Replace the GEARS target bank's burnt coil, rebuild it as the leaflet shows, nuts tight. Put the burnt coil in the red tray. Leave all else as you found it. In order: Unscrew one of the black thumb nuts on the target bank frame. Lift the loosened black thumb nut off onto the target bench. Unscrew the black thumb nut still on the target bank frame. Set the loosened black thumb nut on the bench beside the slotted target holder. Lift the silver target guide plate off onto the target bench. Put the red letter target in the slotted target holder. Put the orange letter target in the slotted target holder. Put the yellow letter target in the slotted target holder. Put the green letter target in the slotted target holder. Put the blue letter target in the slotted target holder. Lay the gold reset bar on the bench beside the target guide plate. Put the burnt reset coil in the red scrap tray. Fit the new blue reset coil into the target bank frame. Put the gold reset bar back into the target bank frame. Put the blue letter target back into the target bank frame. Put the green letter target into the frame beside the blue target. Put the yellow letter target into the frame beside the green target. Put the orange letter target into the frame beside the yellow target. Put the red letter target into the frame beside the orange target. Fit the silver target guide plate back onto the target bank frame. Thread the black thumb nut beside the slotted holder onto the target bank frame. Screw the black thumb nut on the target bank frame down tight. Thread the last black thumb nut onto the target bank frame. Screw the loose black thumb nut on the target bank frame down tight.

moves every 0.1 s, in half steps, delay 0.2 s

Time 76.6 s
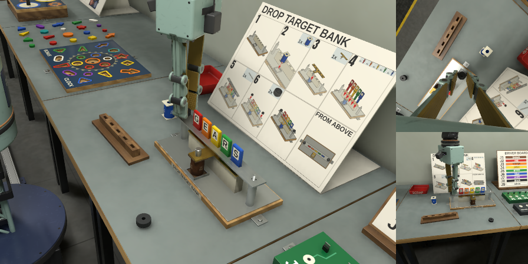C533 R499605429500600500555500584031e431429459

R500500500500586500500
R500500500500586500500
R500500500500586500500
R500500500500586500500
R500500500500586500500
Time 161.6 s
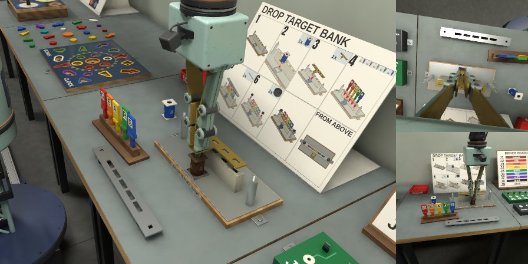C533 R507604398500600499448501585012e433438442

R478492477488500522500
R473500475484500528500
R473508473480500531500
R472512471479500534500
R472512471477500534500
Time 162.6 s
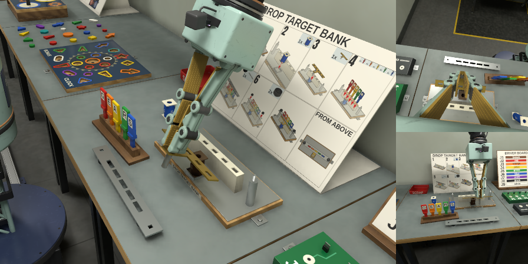C533 R496601386462590477448500585012e447450445

R491522492
R497516497497498503500
hold
hold
hold
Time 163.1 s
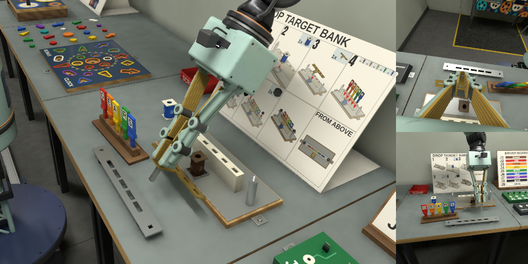C533 R493606383451582470448500585012e455459445

R500516500
R500536500
R500550500
R500548500
R500538500
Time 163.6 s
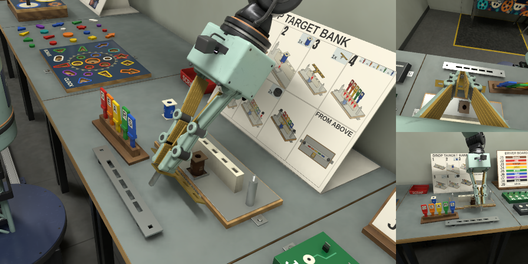C533 R493610383451582470447500585012e456460445

R500524500
R500512500
R500504500
hold
hold
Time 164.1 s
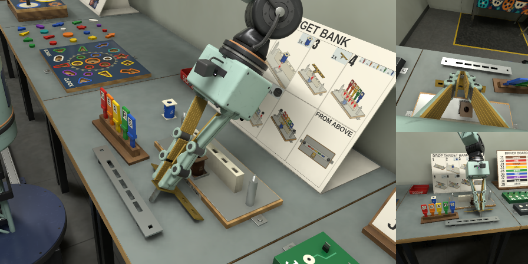C533 R493618383451582469447500585012e459466444

R500500500500502500516
hold
R500500500500500500500
hold
hold
hold
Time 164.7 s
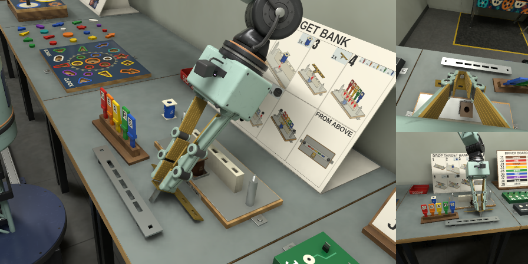C533 R493618383451582469448500585028e459466443

R500486500
R500460500
R503446503503500497518
R509454510507500489500
R515472516512500484500
R522482523516500476500
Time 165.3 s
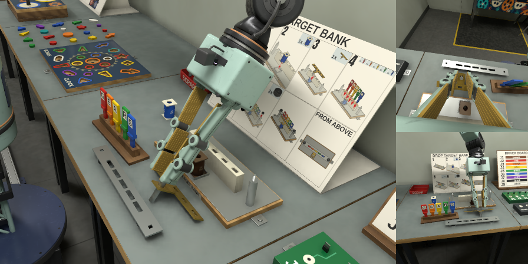C533 R493612384452582470447500585028e456461445

R525488526518502471500
R525488528520502469500
R525492528522500468500
R527494527521500466500
R527498527521500466500
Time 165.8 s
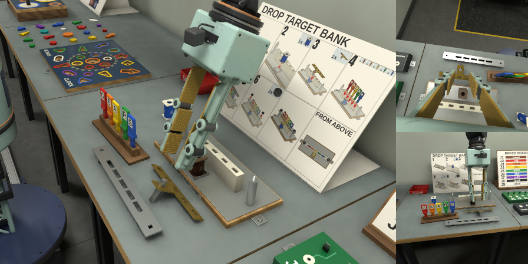C533 R499607389469593481448500585046e446449445

R527500527520500469500
R523506520517502474500
R518514518514502479500
R515528514510500486500
R507540508
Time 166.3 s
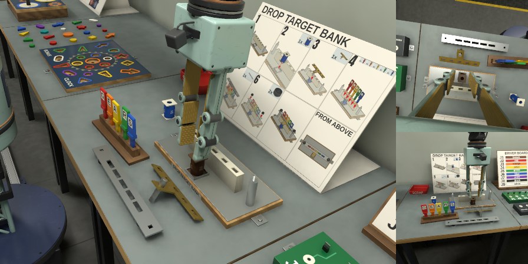C533 R505607396494600495448501585046e436441442

R503544503
R498536501
R499518498
R500508500
hold
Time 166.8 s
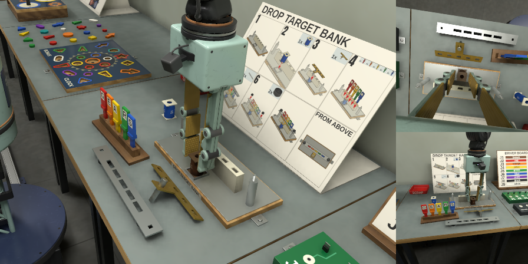C533 R507615398499600500448500585046e438445439

hold
hold
R500500500500500500460
R500500500500500500460
R500500500500500500460
R500500500500500500460
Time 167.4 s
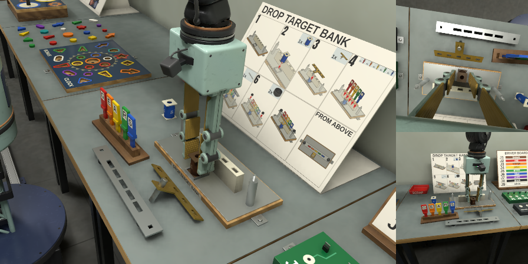C533 R507616398500600500448500585046e439445439

R500500500500500500468
hold
R500492500
R500478500
R498452507
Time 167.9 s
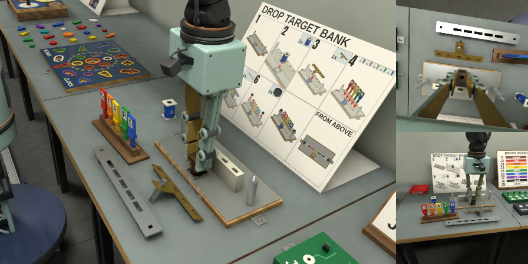C533 R507616398500600500448500585028e438445439

R495424518
R492412542
R488420571
R489442593
R491458607
